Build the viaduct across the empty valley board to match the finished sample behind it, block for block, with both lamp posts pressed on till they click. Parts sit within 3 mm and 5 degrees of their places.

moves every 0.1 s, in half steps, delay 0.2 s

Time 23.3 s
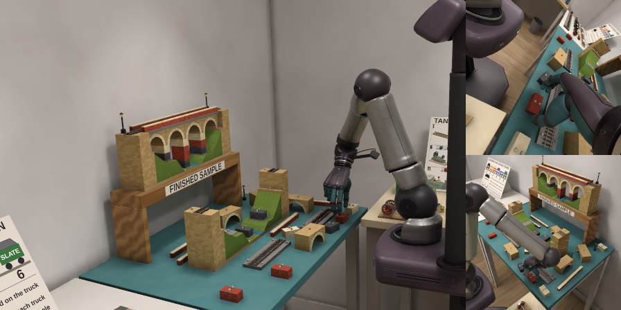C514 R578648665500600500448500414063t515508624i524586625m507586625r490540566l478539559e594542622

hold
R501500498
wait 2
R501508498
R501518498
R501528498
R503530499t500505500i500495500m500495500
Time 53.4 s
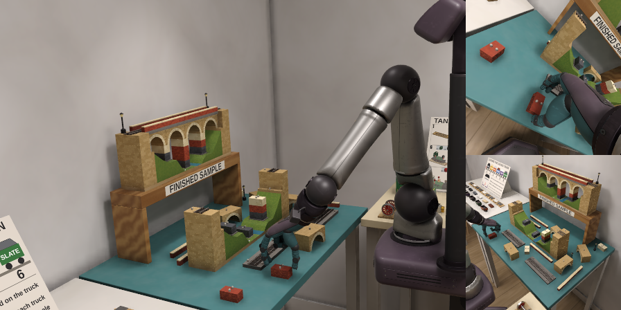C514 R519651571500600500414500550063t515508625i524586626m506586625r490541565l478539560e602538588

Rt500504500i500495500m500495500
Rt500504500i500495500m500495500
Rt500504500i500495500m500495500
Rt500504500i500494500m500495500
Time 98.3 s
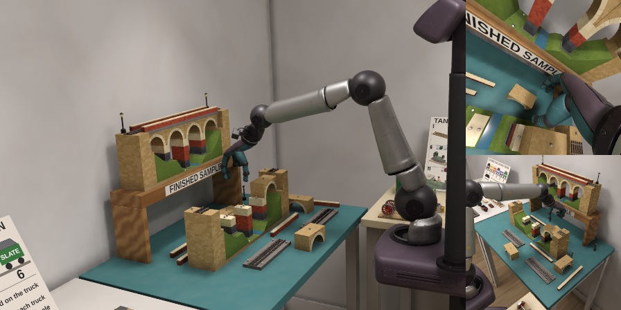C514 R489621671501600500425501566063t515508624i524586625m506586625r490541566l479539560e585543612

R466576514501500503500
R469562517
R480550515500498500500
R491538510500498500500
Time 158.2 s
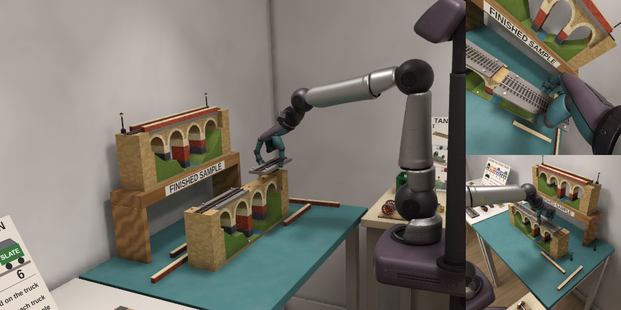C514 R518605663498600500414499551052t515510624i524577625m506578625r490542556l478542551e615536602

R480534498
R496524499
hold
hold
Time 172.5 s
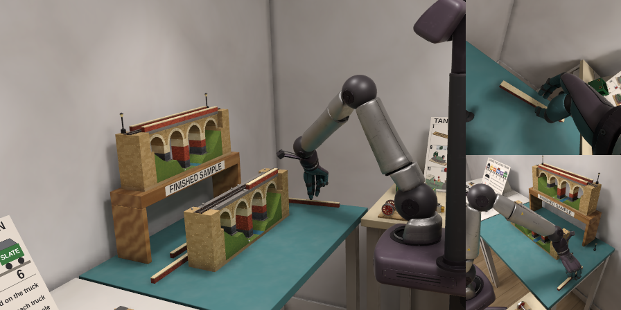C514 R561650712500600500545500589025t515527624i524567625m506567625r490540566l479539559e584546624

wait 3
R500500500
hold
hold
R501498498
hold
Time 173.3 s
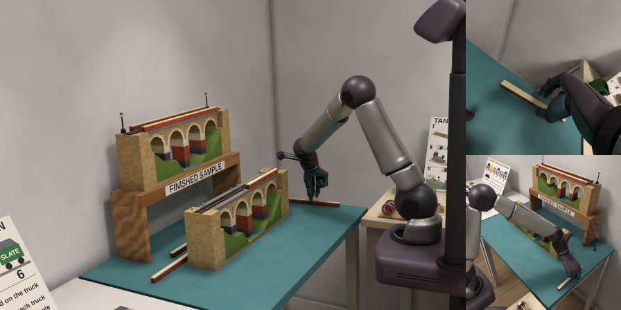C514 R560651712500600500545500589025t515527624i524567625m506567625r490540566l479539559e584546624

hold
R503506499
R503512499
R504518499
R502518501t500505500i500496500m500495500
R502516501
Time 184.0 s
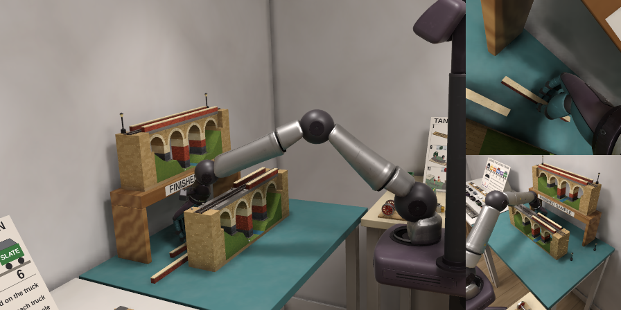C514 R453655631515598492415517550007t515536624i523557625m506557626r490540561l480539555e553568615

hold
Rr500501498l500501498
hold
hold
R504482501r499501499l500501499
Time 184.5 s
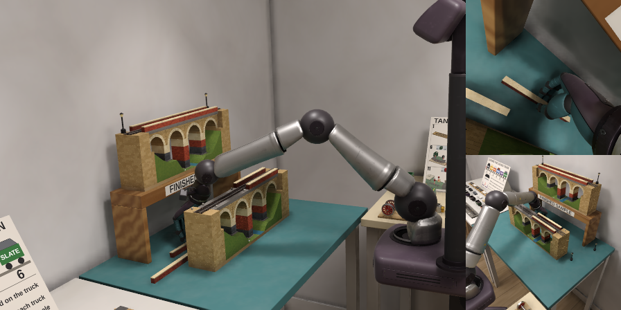C514 R453655631515598492415517550007t515535624i523557625m506557626r491541558l479540552e553567615

R506464500499500502500
R512438496501500504500
R523422489502500507500r500501499l500501499
R533406482505500510500
R543394478507500511500
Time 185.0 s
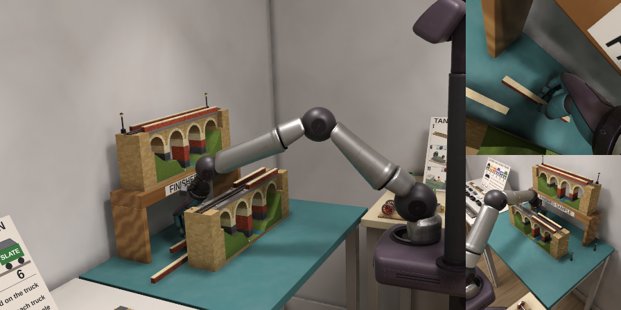C514 R454649630514599492415516550007t515536624i523557625m506557626r490541557l478541551e557563614

R545384477507500511500
R547378478507502511500
R548380476506502508500
R552384477504500506500
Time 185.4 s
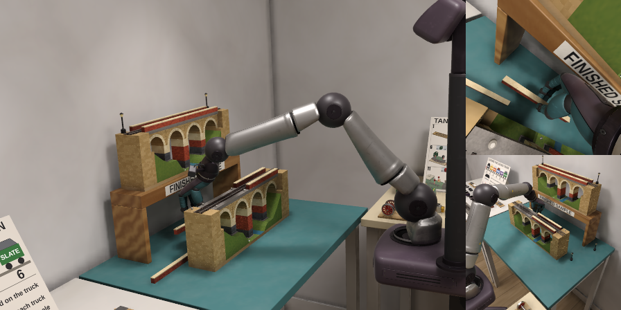C514 R460631627507600495414509550007t515536624i523557625m506557626r490542556l478542551e569552609

R553394473
R555408474
R558440477
R558476485
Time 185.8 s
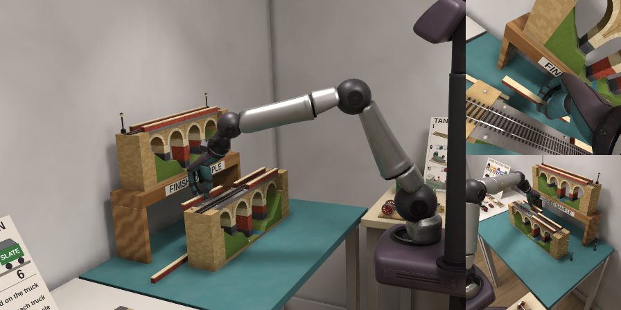C514 R468611622504600498414504551007t515536624i523557625m506557626r490542556l478542551e581545606

R542510495
R525526502
R509524505
hold
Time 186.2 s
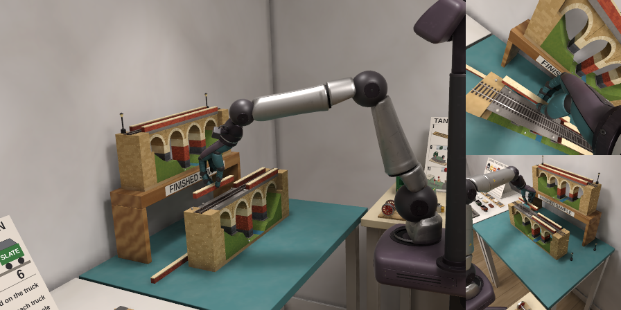C514 R477607620504600498414504551007t515536624i523557625m506557626r490542556l478542551e588542605

hold
hold
hold
R503502503500498500500
R504506506501496498500
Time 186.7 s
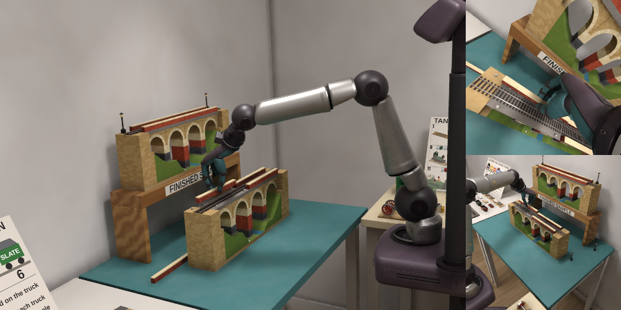C514 R477610620504600498414504551007t515536624i523557625m506557626r490542556l478542551e588542605

R506510506
R506510506
R506510502
R504510501
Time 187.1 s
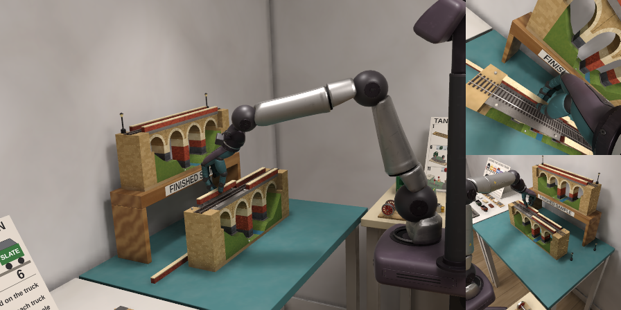C514 R478612621505600498413505549007t515536624i523557625m506557626r490542556l478542551e588542605

R502510501
hold
hold
hold
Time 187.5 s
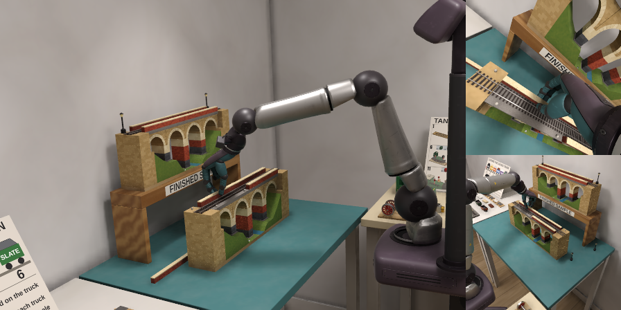C514 R478614621505600498413505549007t515535624i523557625m506557626r490542556l478542551e587542605

Rt501512496i499494498m500494497r500501500
R502498501t500502500i500499500m500499500r500501500
Rt500498500i500502500m500502500r500499500
Rt500496500i500504500m500504500r500499500
Rt500494500i500507500m500508500r500499501l500499501
R504494501t500494500i500506500m500507500r500498503
R506480502t500497500m500504500r500499506l500499504
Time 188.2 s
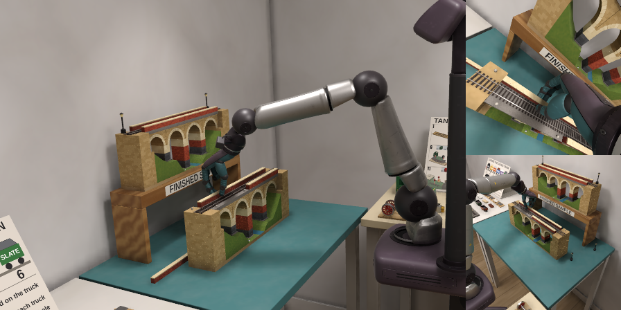C514 R478614621505600498413505549016t515531625i523562626m506562626r490542556l478542551e587542605

R504464501t500498500i500503500m500502500r500499504l501497505
R491448489r500500503l501498506
R473440472502500501500i500501500r500501504
R452440448l500501503
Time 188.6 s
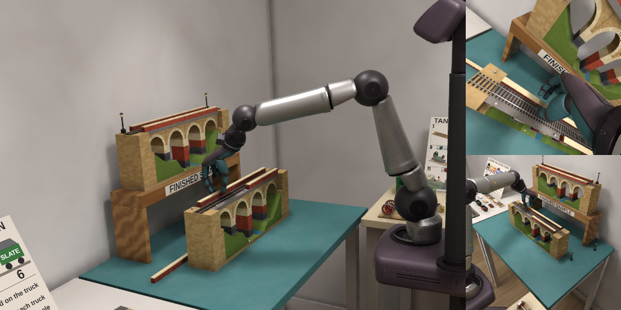C514 R477609621505600498413505549024t514527625i523567626m506567626r490540561l479539556e588542605

R434444432504500499500r500500502l500500502
R421460419506500500500r500500502
R415482413506500500500r500499501
R415514413506500500500
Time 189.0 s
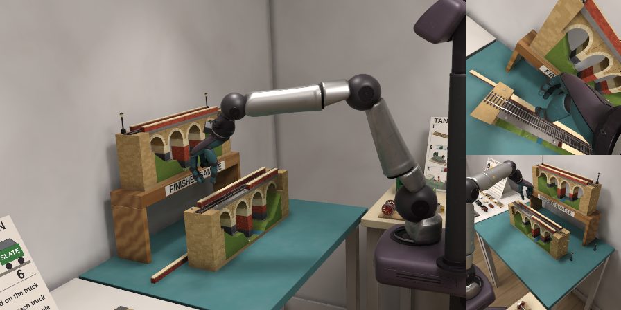C514 R469600612505600500413505549025t514527625i523567626m506567626r490541565l479539559e582544603

R418542416506500500500
R426568423506498500500
R436584433506498500500
R449598445506500500500e437562469
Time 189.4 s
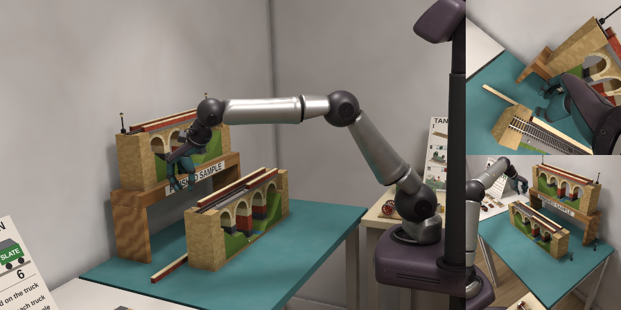C514 R452605596506600505413503549025t514527625i523567626m506567626r490540566l479539560e563556595

R459608457506500500500
R471616467506500500500
R478618476506500500500
R487612483506500500500
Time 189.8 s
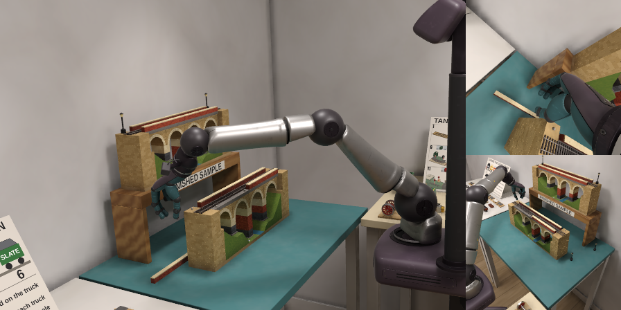C514 R445620588507599508413502549025t514527625i523567626m506567626r490540566l479539560e555564591

R492602491
R497586495
R501572498502500501500
R502554501
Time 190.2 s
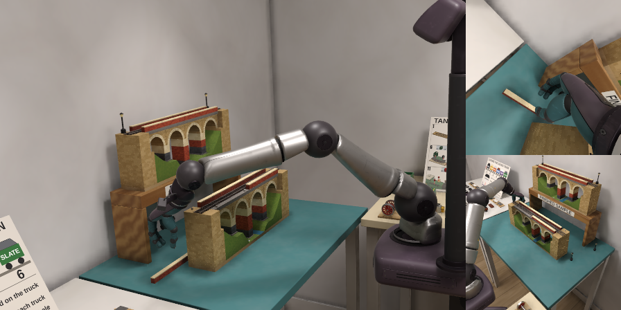C514 R442642585507599511413501549025t514527625i523567626m506567626r490540566l479539560e549572587

R502542501
R502524501
hold
hold
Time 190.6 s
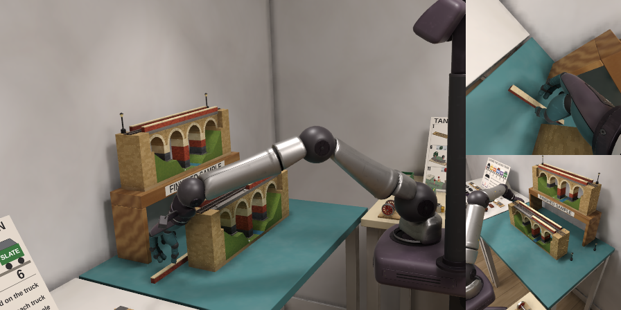C514 R442650585507599512413500549025t514527625i523567626m506567626r490540566l479539560e548574585

hold
R502504501
R502512501
R502518501
R502520501t501506500i500495500m500494500
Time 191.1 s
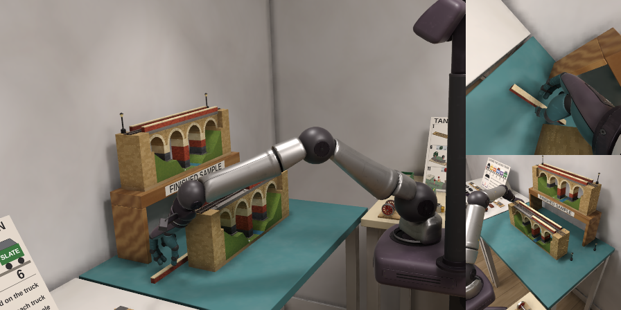C514 R441651585507599512413500549025t514527625i523567626m506567626r490540566l479539560e547575585

R504518501
R504514501t500506500i500494500m500494500
Rt500506500i500494500m500494500
Rt500505500i500494500m500494500
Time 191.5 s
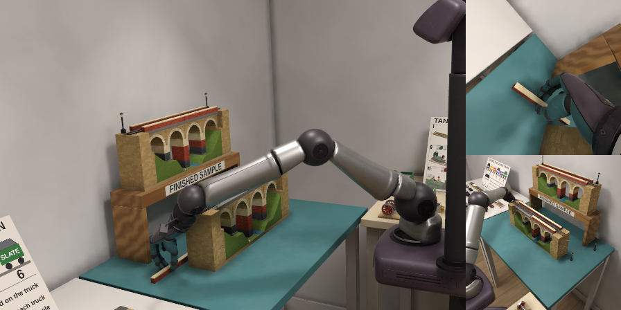C514 R441655585507599512413500549014t515532625i523562626m506561626r490540566l479539560e547576585

Ri500494499m500496499
Rt500506498i500497499
Rt501514495i499495498m500494496r500501498l500501498
Rt502521492i498492497m500491495r500500497l501500497
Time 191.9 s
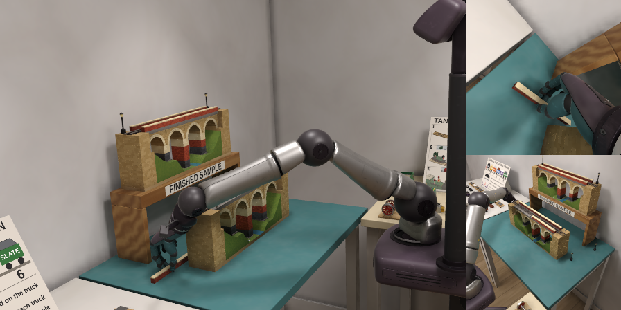C514 R441655585507599512413500549009t515534625i524557626m506558626r490540566l479539560e547576585

Rt502522491i498491496m499490495l501501497
R502496501t502521492i498490496m499489495r500500497l501501497
R502482501r500500497
R502462501i498489496l500500498
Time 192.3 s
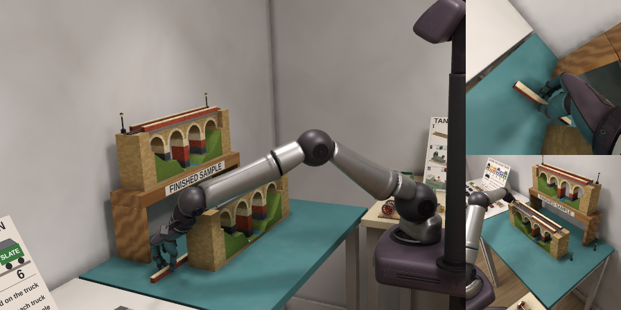C514 R441655585507599512413500549007t515536624i524558625m506558626r491540562l479540556e547576585

R500434500r500500497l500500498
R500412500
R501388503r499501497l500501498
R507372504
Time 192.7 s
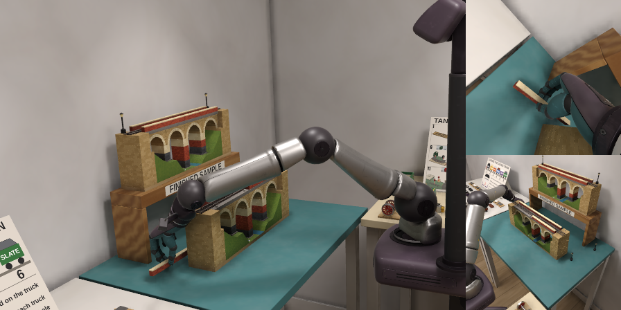C514 R441646585507599512413500549007t515536624i524558625m506558626r491540559l479540553e548574586

R510362508
R513360511r500501499l500501499
R525366527
R540380545
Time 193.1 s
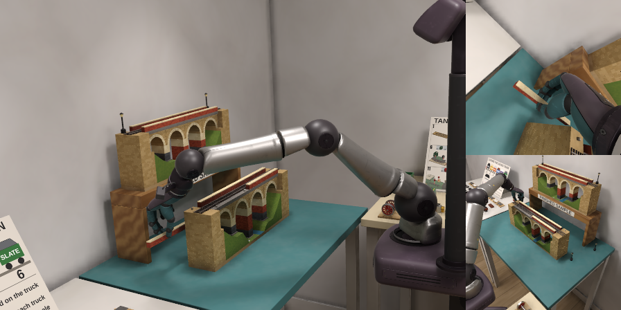C514 R442624586507599512413500549007t515536624i524558625m506558626r490541557l478541552e551569587

R570412563503502499500r500501499l500500499e565426538
R598446572
R619472569
R628482559
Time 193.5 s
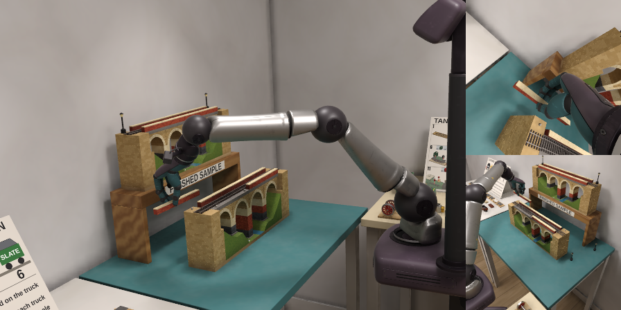C514 R452608595507599513413500550007t515536624i524558625m506558626r490542556l478542551e561557593

R623486547
R615490540
R599500533
R581512529
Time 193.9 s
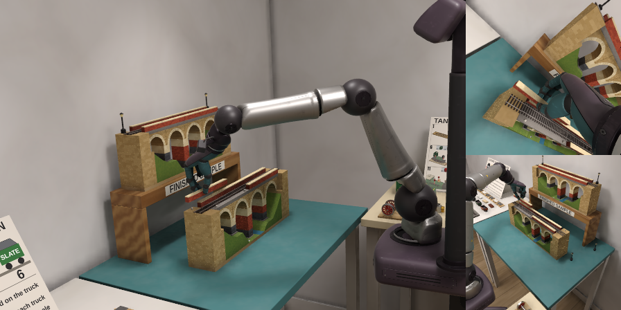C514 R473605604507599513413500550007t515536624i524558625m506558626r490542556l478542551e582544597

R554526522
R530532516
R512524508
hold
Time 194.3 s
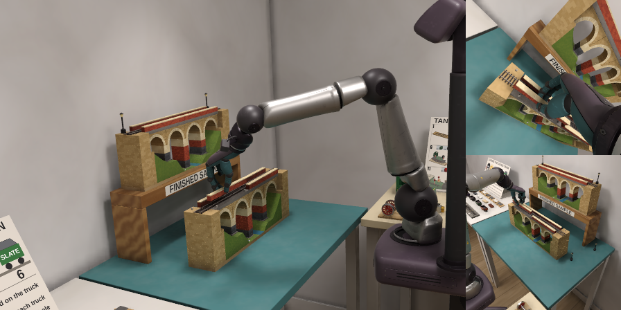C514 R483609608507599513413500550007t515536624i524558625m506558626r490542556l478542551e592540599

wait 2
R504498501
R506502502502500501500
R507506504503500503500
R509508505505500504500
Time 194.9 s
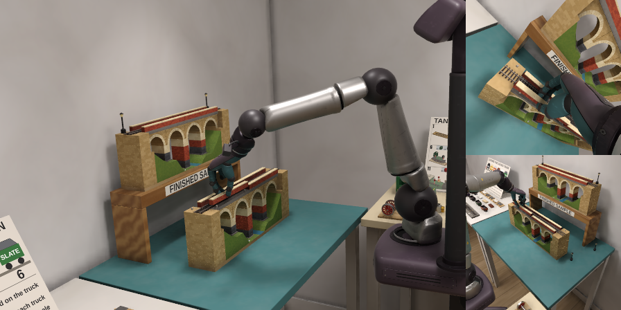C514 R484610609508599513413500550007t515536624i524558625m506558626r490542556l478542551e592540599

R507510504
R505510504
R504512501
R504512501
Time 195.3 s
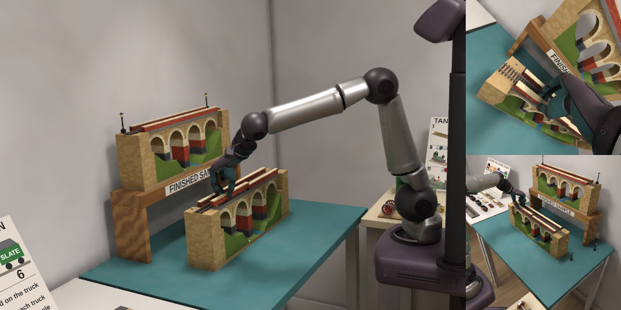C514 R484612609506599516413497550007t515536624i524558625m506558626r490542556l478542551e593540598

hold
hold
Rt502519493i498490497r500501500
Rt501509497i499495498m500495498
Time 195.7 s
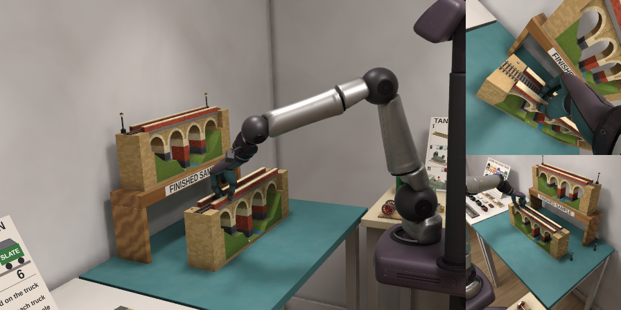C514 R485614609506599516413497550007t515536624i523558625m506558626r490543556l478542551e592540598

R502500501t500499500i500501500m500501500r500499500
R502498501t500498500i500503500m500502500r500499500
Rt500496500i500505500m500504500
Rt500493500i500508500m500507500r500499502l500499502
R504494501t500494500i500509501r500499503l500499503
R502478501t500497500i501509501r500499507l501498506
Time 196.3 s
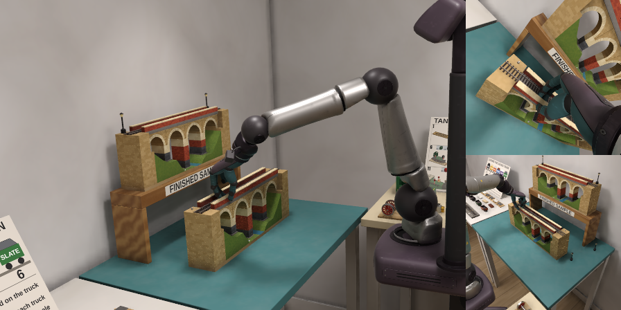C514 R484614609506599516413498550015t515531625i523560625m507562626r490542556l478541551e592540598

R503462505t500497500i501511501m500504500r500499506l500500504
R511456529i501506500l500500502
R525460559i500500499r500500502l500500502
R539476593i500497500r500500502
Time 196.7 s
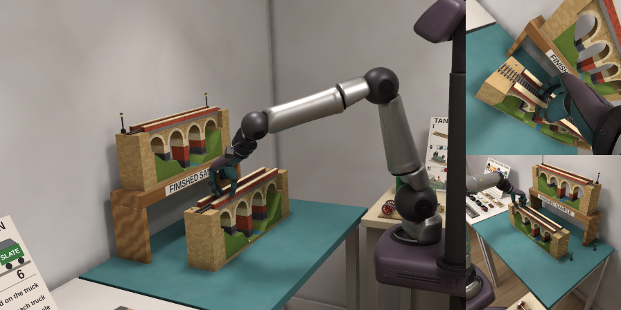C514 R485609610506599516413497550028t515527625i524572625m507568626r490540563l478540556e594539599

R547490614497498501500m500500499
R552502624495498503500r500500502l501500501
R552502629495498503500
R550502630495498503500l500500501
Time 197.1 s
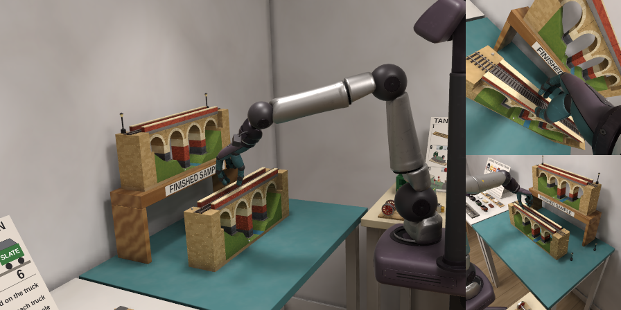C514 R491607628506599514413498549028t515526625i524569625m506569625r490540565l478540558e601537602

R545502633l500499501
R540502635495498503500
R533502637
R525502637495498503500
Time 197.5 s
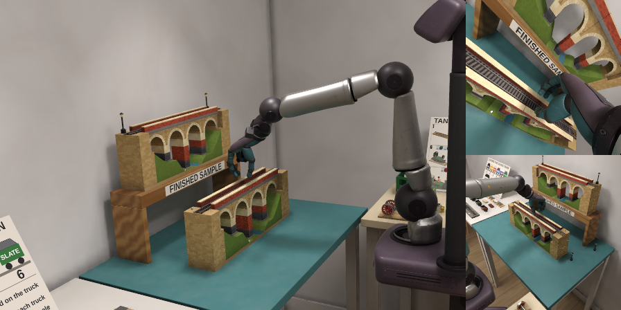C514 R499607650505599512412498548028t515526625i524569625m506569625r490540566l479539559e604537605

R520502637495498503500
R516498638
R513496639495500503500
R514492637497500503500
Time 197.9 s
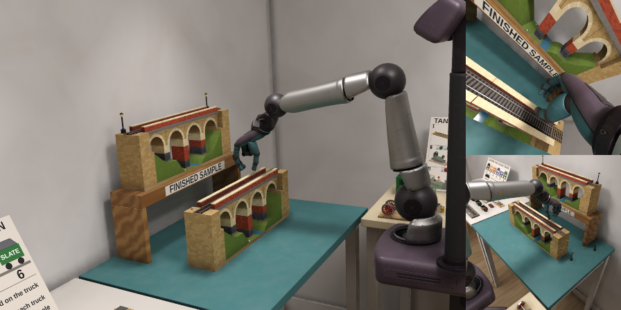C514 R502608674503600508412499547028t515526625i524569625m506569625r490540566l479539559e599539612

R516490638495500503500
R518484637497498503500
R520484637496498505500
R519490635496500505500
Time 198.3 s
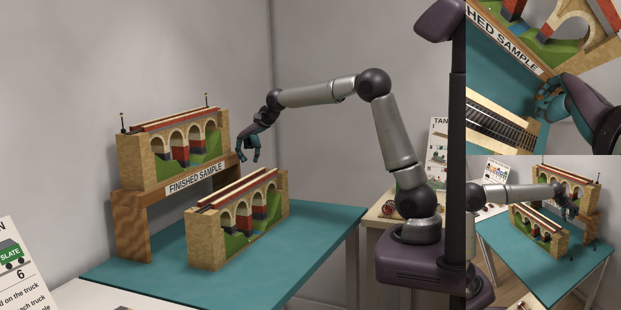C514 R504606698502600506412499547028t515526625i524569625m506569625r490540566l479539559e593543624

R514502635494500504500
R500524626
R485548617496498501500
R473576596497498501500
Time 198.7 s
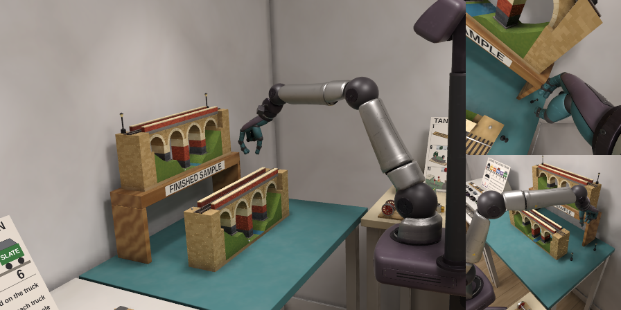C514 R506606721500600503412499547028t515526625i524569625m506569625r490540566l479539559e588552641

R465598579497498501500
R467606555
R470604532499498502500
R477592513
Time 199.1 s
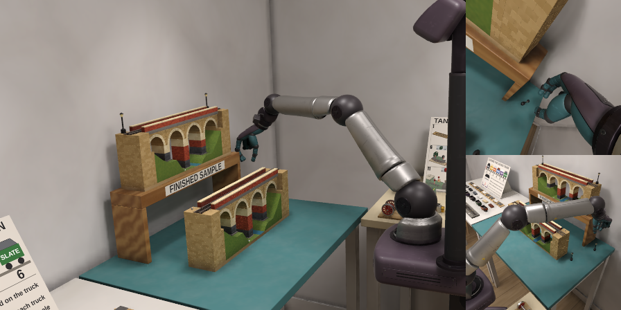C514 R501621736500600500411500546028t515526625i524569625m506569625r490540566l479539559e580567655

R482580504500500500500
R487562500500500500500
R492546497
R499526497
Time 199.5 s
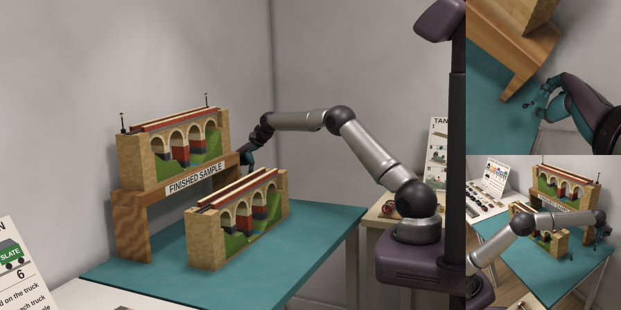C514 R497636738500600500411500545028t515526625i524569625m506569625r490540566l479539559e577573659

R501510498
hold
hold
hold
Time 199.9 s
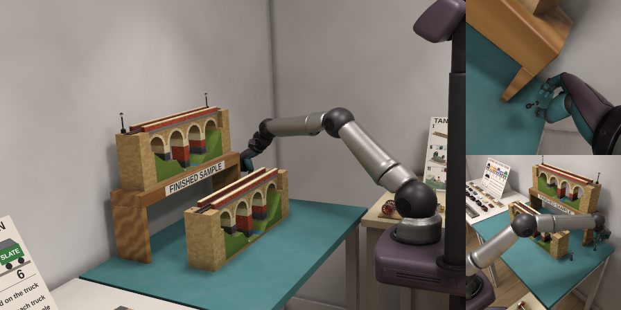C514 R497640738500600500411500545028t515526625i524569625m506569625r490540566l479539559e577574659

hold
R501498496
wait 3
R501512498
R501528498
R501546498
R501556498
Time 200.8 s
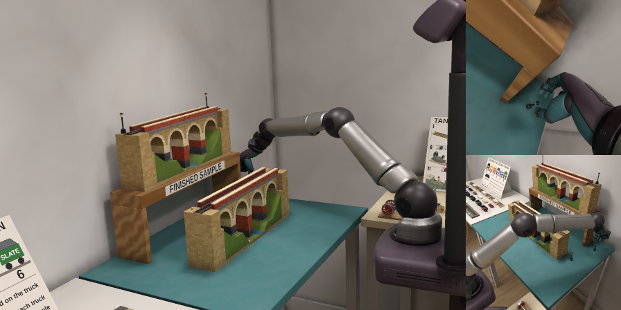C514 R497641738500600500411500545028t515526625i524569625m506569625r490540566l479539559e577574660

R501558498
R503556499t500506500i500495500m500496500
R503542499
R503532499i500494500m500496501
